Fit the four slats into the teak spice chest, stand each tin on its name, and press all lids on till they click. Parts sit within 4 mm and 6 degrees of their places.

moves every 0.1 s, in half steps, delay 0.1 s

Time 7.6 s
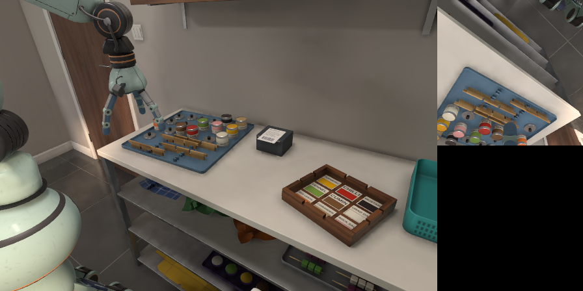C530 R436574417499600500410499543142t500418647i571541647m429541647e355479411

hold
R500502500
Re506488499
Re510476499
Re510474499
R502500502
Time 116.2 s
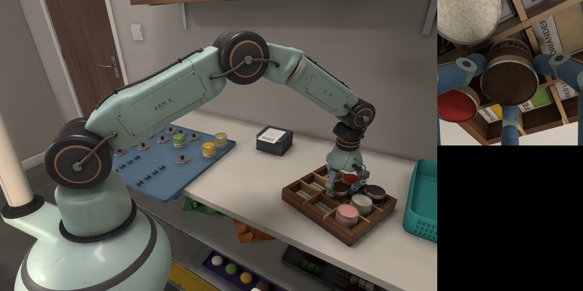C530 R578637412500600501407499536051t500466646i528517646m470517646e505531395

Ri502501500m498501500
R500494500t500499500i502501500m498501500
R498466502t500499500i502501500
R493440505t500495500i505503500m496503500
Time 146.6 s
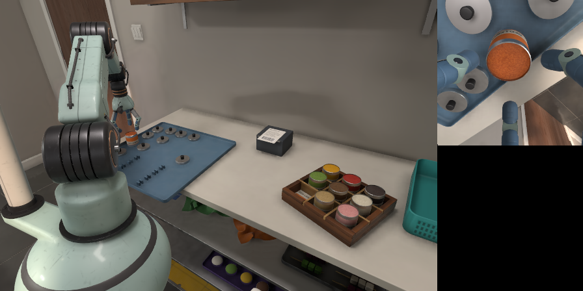C530 R386630526500600500406500533067t500459646i536521646m464521646e406527452

R502538500t500504500i496498500m504498500
R500520500t500504501i497498501m504498501
R500506500m504498500
Rt500504500i496498500m504498500
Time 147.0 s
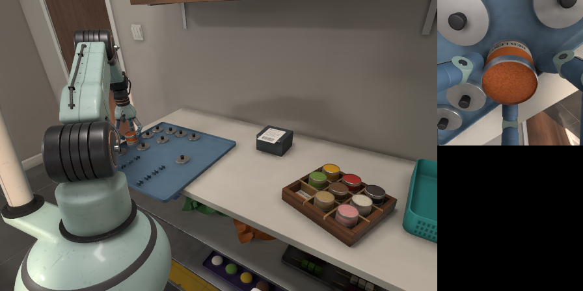C530 R386639526500600500406500533056t500464646i531518646m469518647e405531454

Rt500506500i495497500m501500500
R500496500t500504499i495497499m504497499
R502478498t500515495i481489492m519488492
R509456495t500525488i469482482m532481482
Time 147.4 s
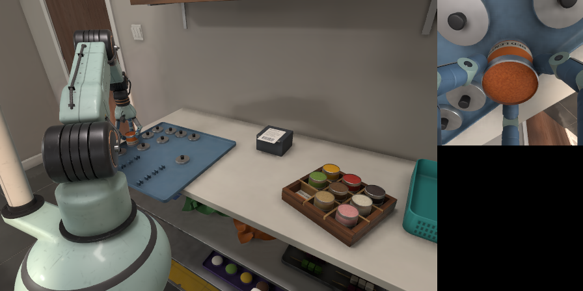C530 R386639526500600500406500533050t500467647i528517647m471518647e405531454

R534446479t500530485i464479477m537478477
R560450460t500529486
R577460449
R586472444498502500500t500528487
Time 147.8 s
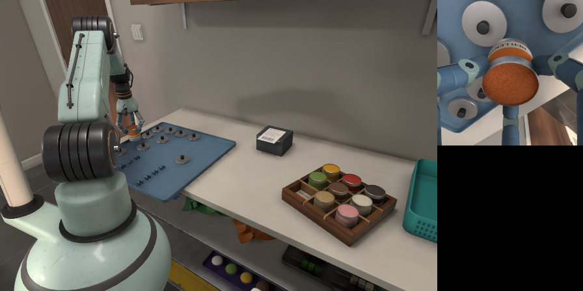C530 R393629522500600501406500533047t500469646i527516646m472517646e410520449

R586484442
R586488444
R588492442
R590494443
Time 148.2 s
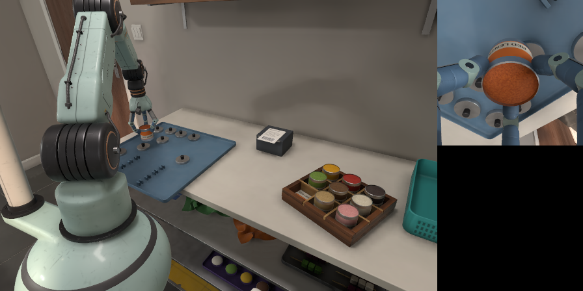C530 R412624510500600500406500534047t500469646i527516646m472517646e420508441

R588496442
R588498442
R588498442
R590500443
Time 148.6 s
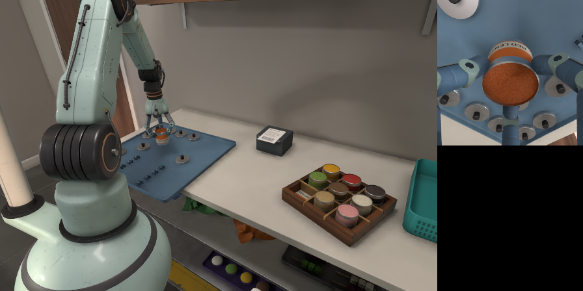C530 R432623497499600500406499534047t500469646i527516646m472517646e430500434

R590500443
R588500442
R588500442
R588498442498502498500
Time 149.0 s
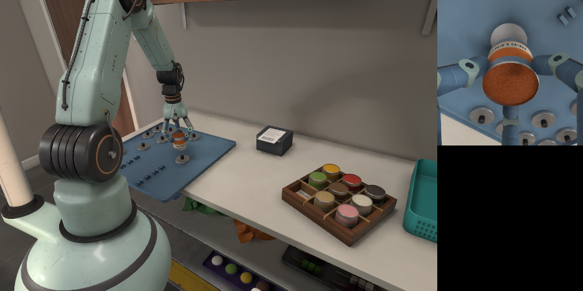C530 R451623484499600500406499534047t500469646i527516646m472517646e439496427

R590498443
R588500444
R588500442
R588500442i464481478
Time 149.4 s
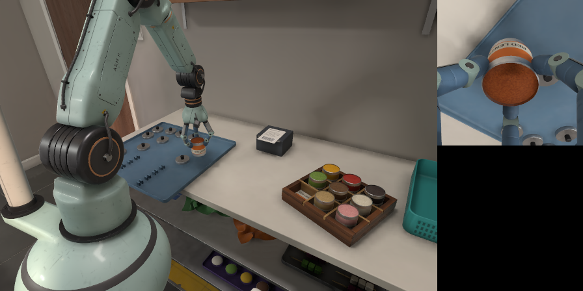C530 R471623471500600500406500535047t500469646i527516646m472517646e447494421

R588500442
R588500442
R590500443
R590498443
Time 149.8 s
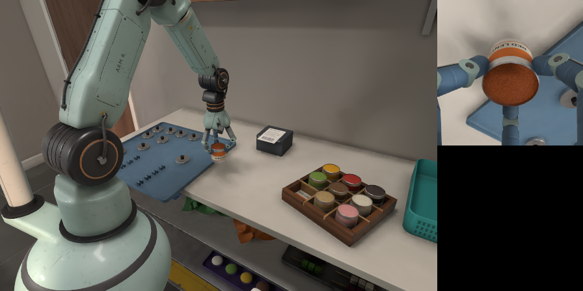C530 R490623459499600500406499535047t500470646i526516646m472517646e456494415

R588498442500502498500
R588500442
R588500442
R588500442
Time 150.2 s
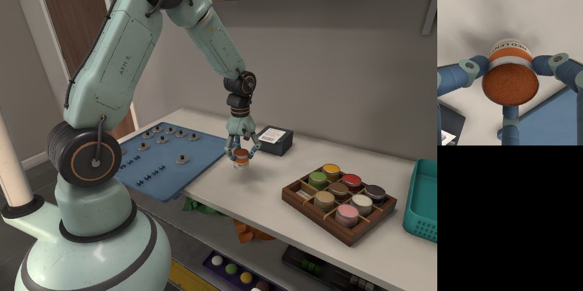C530 R510623446500600501407499536047t500470646i526516646m472517646e465495410

R588500442
R590500443
R590502443
R588504442
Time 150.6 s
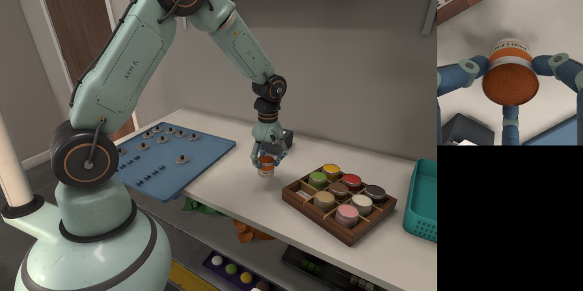C530 R530623433499600501407499536047t500470646i526516646m472517646e475499404

R584504444
R580504448498502498500
R562508460
R543512474
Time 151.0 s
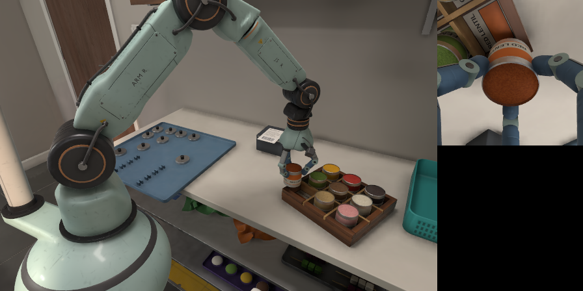C530 R548625421500600500407499536047t500470646i526516646m472517646e485506399

R519510486
hold
R500500500
hold
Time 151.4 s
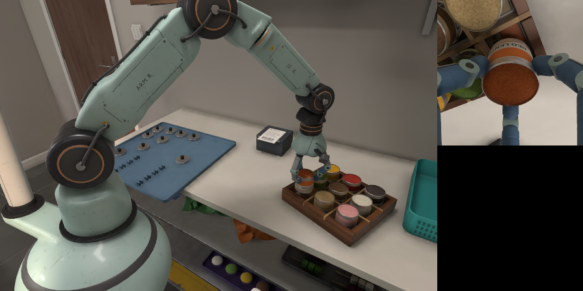C530 R554627417500600500407500537047t500470646i526516646m472517646e489509398

R500502500
R500512500502500500500
R502526500504500502500
R502534500
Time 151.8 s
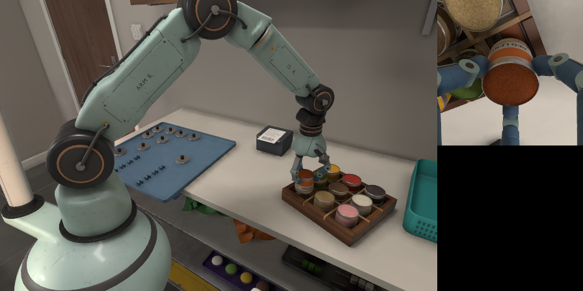C530 R554628418500600501407500537047t500470646i526516646m472517646e490509398

R500536500
R498530502
R500520502t500521491i472484485m529483485
R500512500t500507498i490494497m511494497
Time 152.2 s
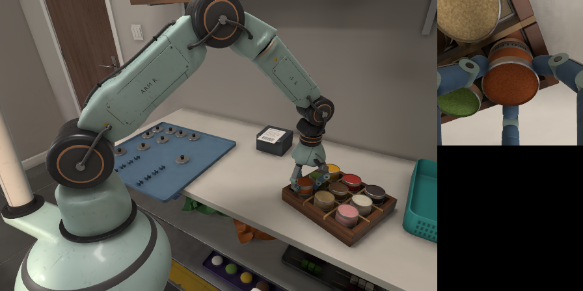C530 R554635418499600502407499537047t500470646i526516646m472517646e493513398

Rt500499500i501500500m499500500
R500502500t500497500i502502500m497501500
Rt500496500i504503500m496502500
Rt500495500i505503500m496502500
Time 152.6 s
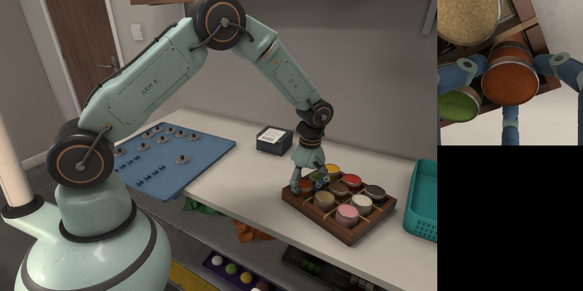C530 R554637418499600502407499537051t500467646i528517646m470518646e493514399

hold
R500494500i503501500m499501500
R498466502i501500500
R489440507500498500500t500505500i495497500m505497500
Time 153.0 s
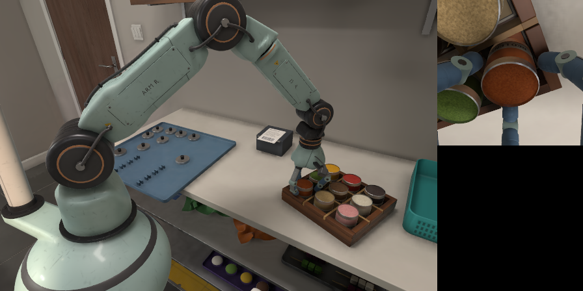C530 R554636418499600502407499537060t500462646i533520646m467520646e493514399

R457448526500494500500t500511500i490494500m510494500
R427472545502490500500t500511500i490494500m510494500
R412490558502486500500t500504500i497498500m504497500
R408498561502484498500t500507498i490494497m510494497
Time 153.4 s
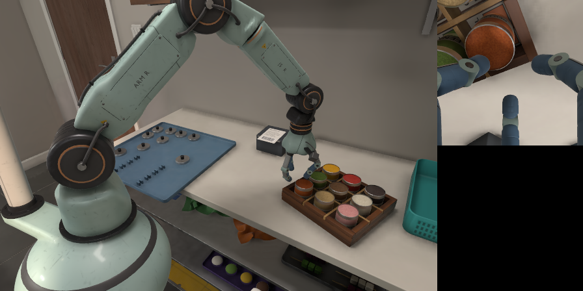C530 R546627423500600502405499533043t500471646i526515646m474515647e485505400

R406500561502482498500t500503500i497498500m503498500
R408500559504482500500t500509497i488493495m512493495
R408500559504482500500t500500501i501500501m499500501
R408500559504480500500t500506498i491494496m509494496
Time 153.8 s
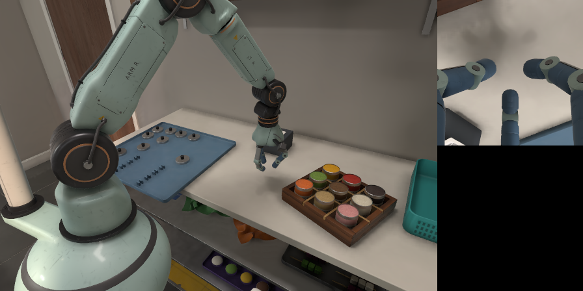C530 R525626436501600504402500520029t500477645i519511645m481511645e474499406

R408500559504480498500t500496502i504502503m496502503
R408500559502482498500t500506498i493496497m508496497
R408500561502482500500t500496502i506504503m494504503
R408500561504482500500
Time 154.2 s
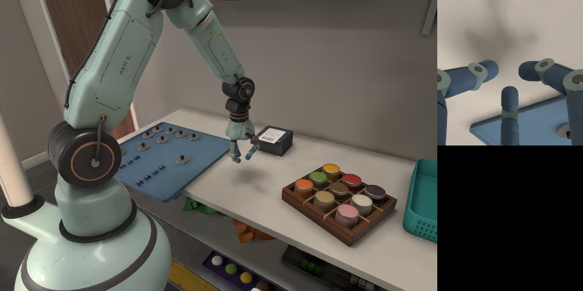C530 R505626449502600506400501506022t500479645i516509645m484509645e463495411

R408500559504482498500
R406502559504482498500
R408504561504482498500
R408504559502482498500
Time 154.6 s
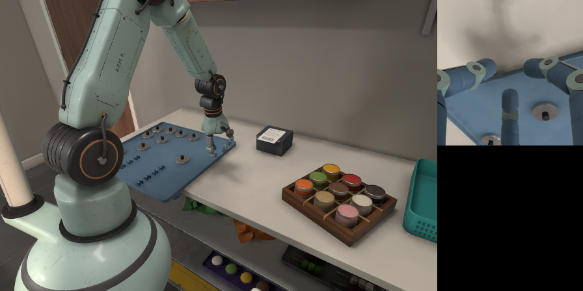C530 R484626463502600509400503492031t500476646i520512646m480512646e453493416

R408506559502480498500
R408510559504482498500
R410518557504484500500
R416524554502488500500
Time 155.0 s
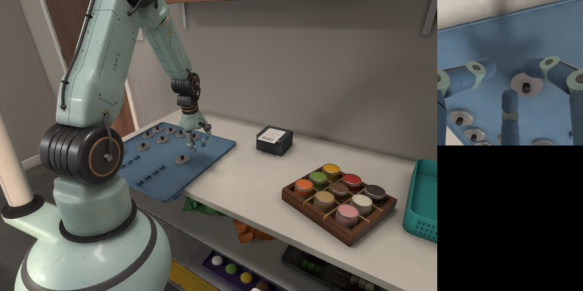C530 R464628476503599511403506478032t500476646i520512647m480512647e444494422

R438530542502494500500
R459534526
R481522512
hold
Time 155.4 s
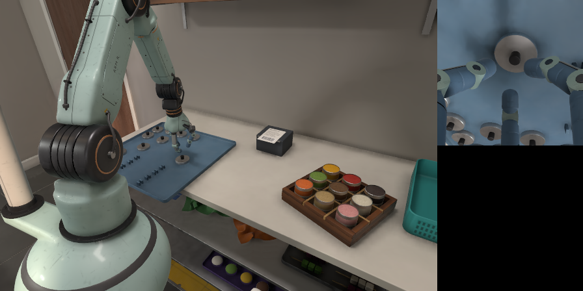C530 R450634485503599512404506473032t500476646i520512647m479512647e439499430

hold
hold
R500526500500498500500t500501500
R500550500t500504499i495497498m505497498
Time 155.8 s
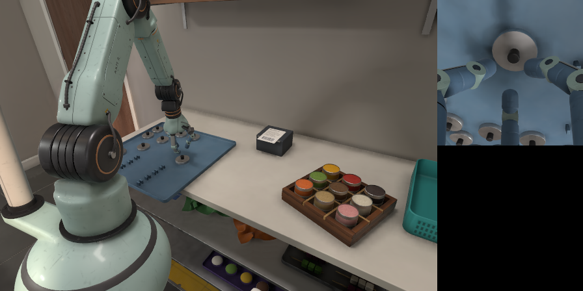C530 R449635485503599512404506473032t500476646i520512647m479512647e438500431

R500552500t500504500i496498500m504498500
R500538500t500511500i490494500m510494500
R500520498t500502499i497498499m503498499
Rt500510496i488493494m512493494
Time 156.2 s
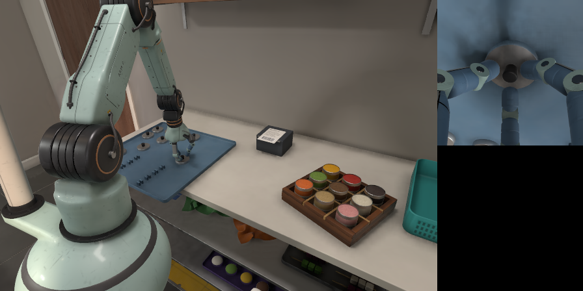C530 R449645485503599512404506472022t500481646i516510646m484509646e440506437

R500502500t500515492i482489489m519489488
Rt500512496i488493494m513492493
R500496500t500510496
R500476500
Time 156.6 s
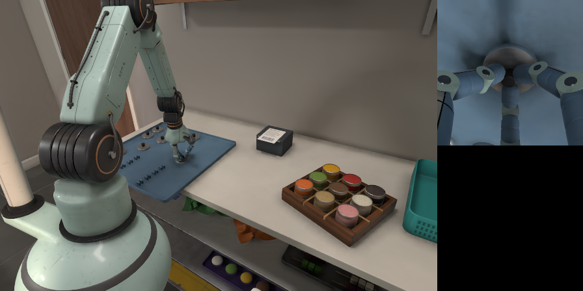C530 R449646485503599512404506472010t500486645i510506644m489507644e440506438

R504452496
R521434488
R542426478498502500500
R563434468498506500500
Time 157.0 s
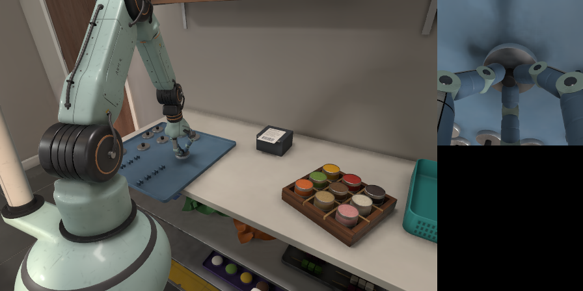C530 R451637484503599512404506472010t500486645i511506644m489507645e440500431

R578450460500508500500t500511494i487492492m514491492
R589464455500508500500t500512494i486492492
R593472453498508500500t500514493i484491490m516490490
R593482453498508500500t500515492i483490489m517489488
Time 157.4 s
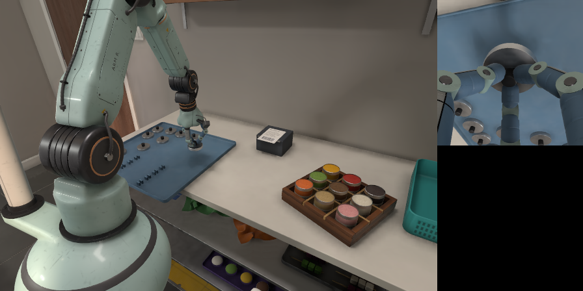C530 R467625476503599512403506477010t500486645i510506644m489507645e445493420

R593488453498510500500i484490489
R593492453500510498500
R595496451500510498500t500512494i487492492m514491491
R595498451498510498500t500510495i489493493m512492493
